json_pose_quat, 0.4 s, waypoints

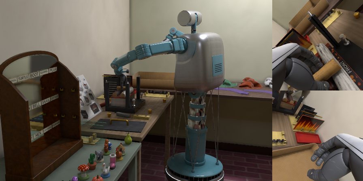R 542 -316 353, 0 0 -100, 50 87 0, 18, tips 15 30 124, 24 63 125, 6 63 125. L 416 405 154, 0 0 -100, -40 92 0, 32, tips 15 -23 125, 24 -71 126, 6 -70 126. Base. Camera -1096 2126 644, 61 -76 -22, -78 -63 0
{"right": {"position": [0.542, -0.316, 0.353], "rotation": [0.001, -0.258, -0.966, -0.001], "gripper": 0.018, "thumb": [0.015, 0.030, 0.124], "index": [0.024, 0.063, 0.125], "middle": [0.006, 0.063, 0.125]}, "left": {"position": [0.416, 0.405, 0.154], "rotation": [0.001, -0.202, 0.979, 0.000], "gripper": 0.032, "thumb": [0.015, -0.023, 0.125], "index": [0.024, -0.071, 0.126], "middle": [0.006, -0.070, 0.126]}, "base": [0.000, 0.000, 0.000]}

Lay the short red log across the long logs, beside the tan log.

{"right": {"thumb": [0.015, 0.031, 0.125], "index": [0.024, 0.064, 0.125]}, "left": {"position": [0.420, 0.407, 0.172], "rotation": [0.000, -0.211, 0.978, 0.000], "gripper": 0.040, "thumb": [0.015, -0.019, 0.125], "index": [0.024, -0.075, 0.126], "middle": [0.006, -0.074, 0.126]}}
